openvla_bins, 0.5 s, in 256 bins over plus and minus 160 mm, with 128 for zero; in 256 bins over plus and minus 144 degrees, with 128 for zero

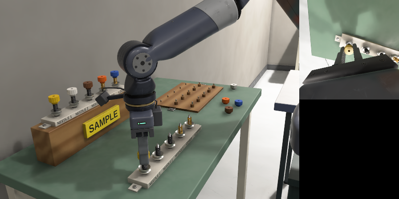R -14 128 660, 5 94 35, -7 -34 94, 25. Base. Camera 410, -5 -94 -35

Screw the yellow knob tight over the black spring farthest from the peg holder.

128 128 128 130 176 146 44 128 128 128
